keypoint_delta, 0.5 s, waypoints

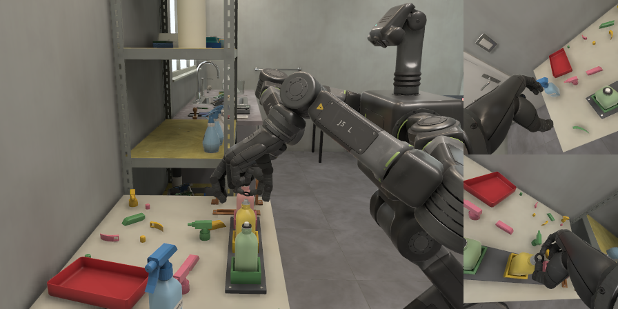R 42 394 1014, 0 100 0, -95 0 32, 8, tips 18 29 107, 19 60 108, 7 45 65, -10 42 58, -22 41 52. L 26 272 705, 0 100 0, 100 0 -2, 68, tips 15 -5 124, 24 -88 125, 6 -89 125, -10 -40 66, -22 -39 59. Base. Camera 564, 0 26 97, 100 0 0

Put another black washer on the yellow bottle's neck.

R496519505500498497509499494t500502498i500497499r500500501l500500500 L500500499505500501496500501t500500500i500500500m500500500r500500499l500500500 B500500500
